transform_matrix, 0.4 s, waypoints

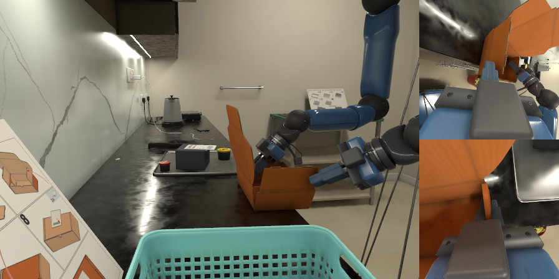R 529 -153 887, 66 -4 -75, -2 -100 4, 13. L 450 130 954, 66 -53 -54, 0 -71 70, 0. Base. Camera 763 712 1167, -12 -98 -18, -99 12 -1
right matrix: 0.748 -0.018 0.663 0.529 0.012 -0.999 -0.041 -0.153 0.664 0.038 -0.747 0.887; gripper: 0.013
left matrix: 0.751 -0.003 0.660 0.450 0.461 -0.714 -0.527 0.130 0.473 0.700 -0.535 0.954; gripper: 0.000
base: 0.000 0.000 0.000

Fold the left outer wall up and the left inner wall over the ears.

right matrix: 0.744 -0.010 0.668 0.528 0.040 -0.997 -0.059 -0.154 0.667 0.071 -0.742 0.881; gripper: 0.004
left matrix: 0.751 -0.002 0.660 0.503 0.493 -0.663 -0.564 0.180 0.439 0.749 -0.497 0.902; gripper: 0.014
